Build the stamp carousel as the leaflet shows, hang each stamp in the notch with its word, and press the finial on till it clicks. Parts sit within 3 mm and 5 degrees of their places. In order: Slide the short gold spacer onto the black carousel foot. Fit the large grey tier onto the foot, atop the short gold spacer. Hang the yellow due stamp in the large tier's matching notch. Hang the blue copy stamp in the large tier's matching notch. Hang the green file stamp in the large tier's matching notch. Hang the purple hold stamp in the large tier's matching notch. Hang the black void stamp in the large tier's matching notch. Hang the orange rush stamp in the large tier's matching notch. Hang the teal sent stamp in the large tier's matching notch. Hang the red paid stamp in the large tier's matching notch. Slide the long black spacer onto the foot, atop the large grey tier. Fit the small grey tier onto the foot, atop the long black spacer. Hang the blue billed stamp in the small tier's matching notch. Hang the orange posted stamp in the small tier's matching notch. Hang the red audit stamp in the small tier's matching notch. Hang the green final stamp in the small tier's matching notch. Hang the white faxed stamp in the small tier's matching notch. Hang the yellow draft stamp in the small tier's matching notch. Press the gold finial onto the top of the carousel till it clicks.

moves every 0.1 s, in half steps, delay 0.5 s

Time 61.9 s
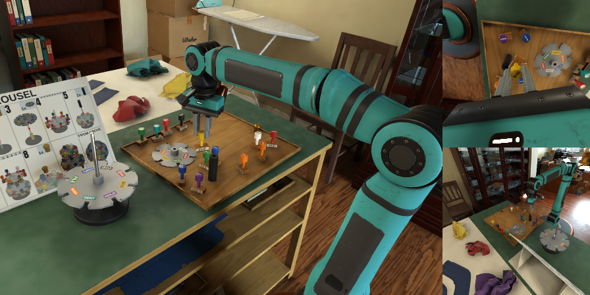C532 R495633478501600501406501533022

R426568416497432501500
R454576449497458501500
R477566473499478502500
R492542488
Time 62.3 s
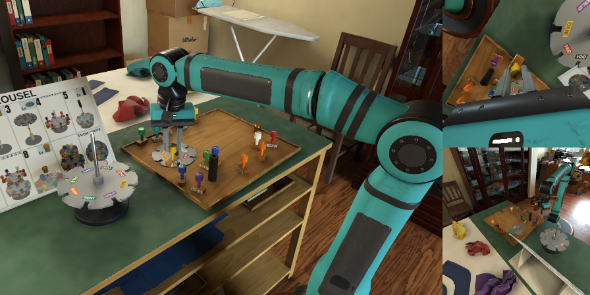C532 R476634457501600501404501473022

hold
R501508499
hold
hold
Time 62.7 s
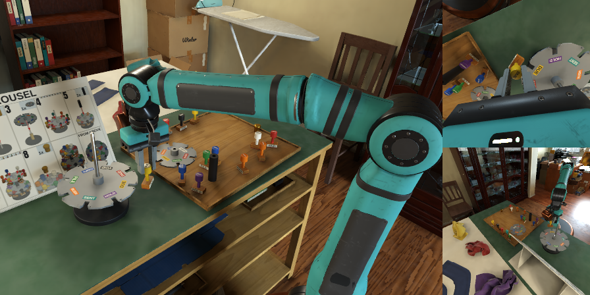C532 R462642442501600500423501436022

R503498500
hold
hold
R504496501
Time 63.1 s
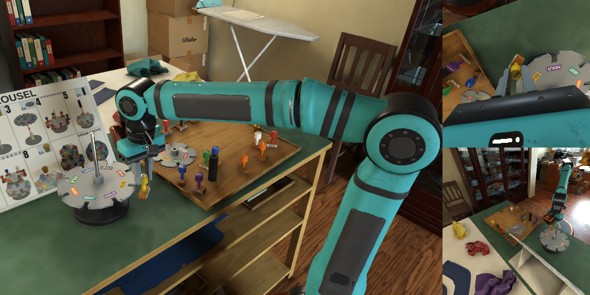C532 R461647441500600500426500433022

hold
hold
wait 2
R494502500
R485506502500498500500
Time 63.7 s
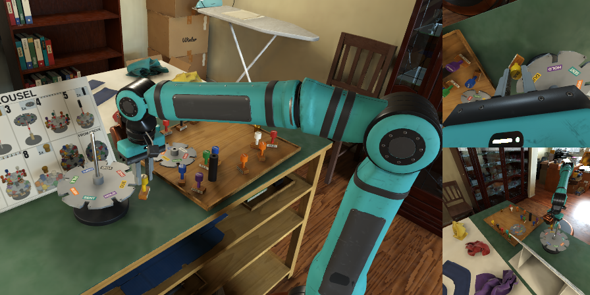C532 R461648441500600500426500433022

R473508503
R465510503
R462508503
R463506502
R472506501
R480508501
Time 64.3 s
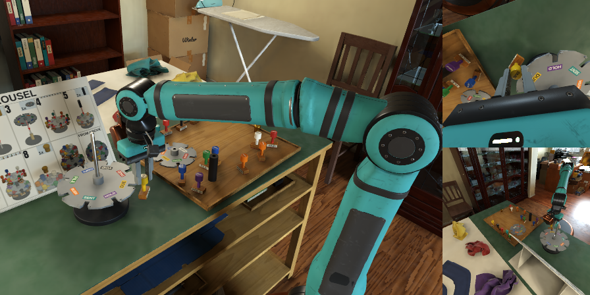C532 R460648441500600500426500433022

R492508500
hold
hold
hold
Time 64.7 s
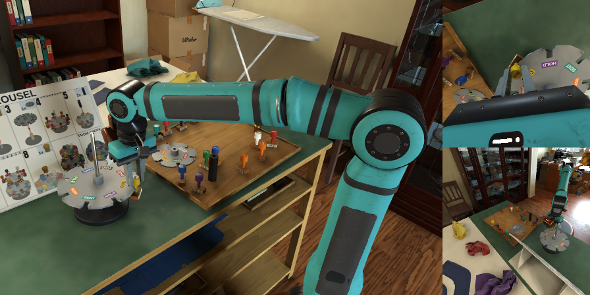C532 R454650442500600500426500432022

hold
R501498499500500500520
hold
hold
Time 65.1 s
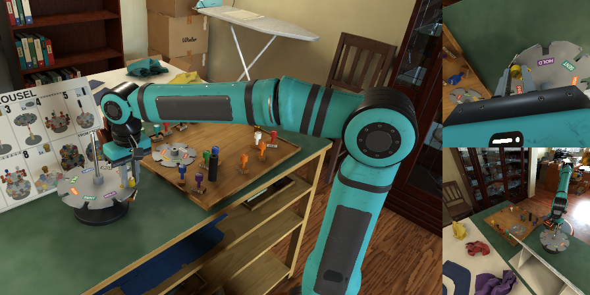C532 R452651442500600500426500432022

hold
hold
hold
R503484500
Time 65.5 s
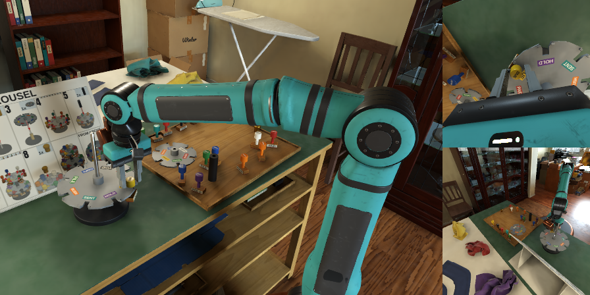C532 R452651442500600500426500432042

R506468503
R513446512500504500500
R528438529500510500500
R552450556500518500500
R578474580500526500500
R598498604500534500500
R612510616500538500500
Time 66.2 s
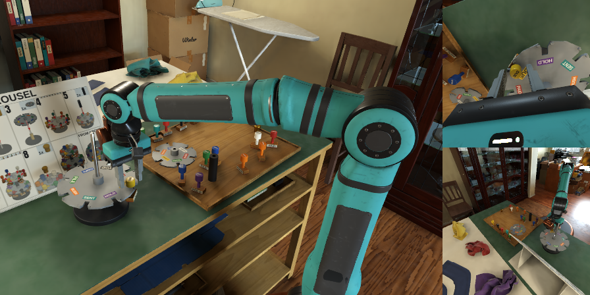C532 R452650442500600500426500432042

R616516623500542500500
R619518626502542501500
R619520626503542499500
R621520627503542499500
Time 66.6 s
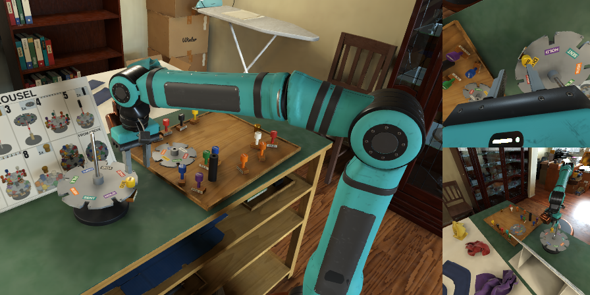C532 R458642449500600500421500438042

R621520626503542499500
R619520625501542498500
R612520618502540499500
R601518607502536498500
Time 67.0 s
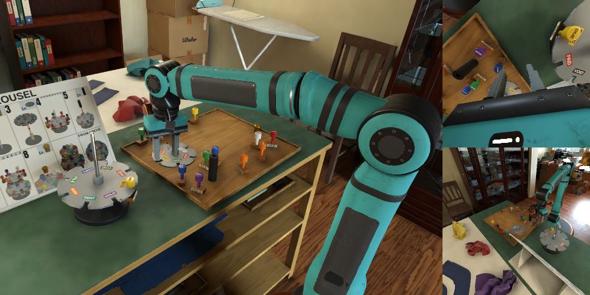C532 R475644467499600499410499456042

R579514584502528498500
R557508559502520498500
R534504533
hold
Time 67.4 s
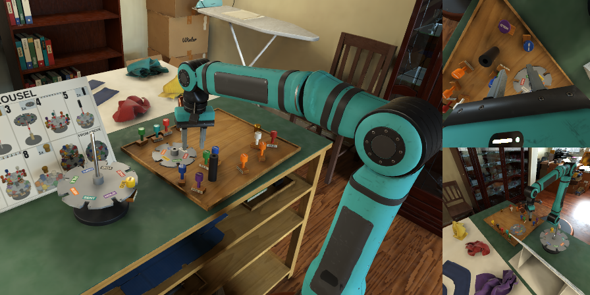C532 R493648487499600499403499478042

hold
R502498500500500498500
hold
hold
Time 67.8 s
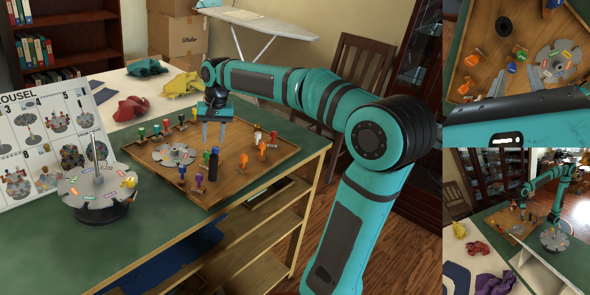C532 R507650502499600499400499495042

hold
R500508498
R500518498
R500536498
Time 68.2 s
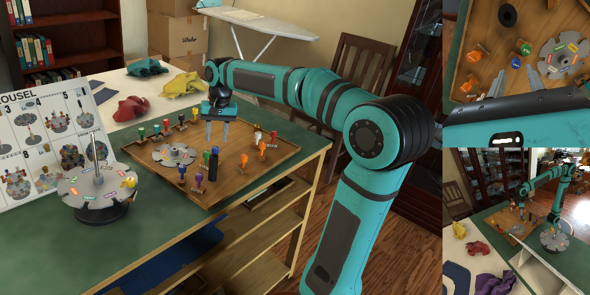C532 R509650504499600500400499497042

R500548498
R500548498
R502540498
R502526498
